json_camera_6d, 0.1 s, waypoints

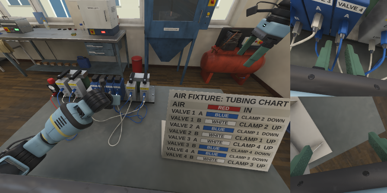R 408 -161 425, -16 66 73, 39 -64 66, 110. L -170 16 603, 7 0 100, 100 5 -7, 27. Base. Head 5 44. Camera 1368, 0 -72 -69
{"right": {"position": [0.408, -0.161, 0.425], "rotation": [-0.908, -0.392, 0.149, 0.386, -0.643, 0.662], "gripper": 0.110}, "left": {"position": [-0.170, 0.016, 0.603], "rotation": [0.050, -0.999, -0.004, 0.997, 0.050, -0.065], "gripper": 0.027}, "base": [0.000, 0.000, 0.000], "head": [0.087, 0.768]}

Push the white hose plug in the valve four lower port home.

{"right": {"position": [0.408, -0.162, 0.425], "rotation": [-0.908, -0.392, 0.149, 0.386, -0.643, 0.662], "gripper": 0.110}, "left": {"position": [-0.170, 0.016, 0.625], "rotation": [0.050, -0.999, -0.005, 0.997, 0.050, -0.066], "gripper": 0.027}, "base": [0.000, 0.000, 0.000], "head": [0.105, 0.755]}
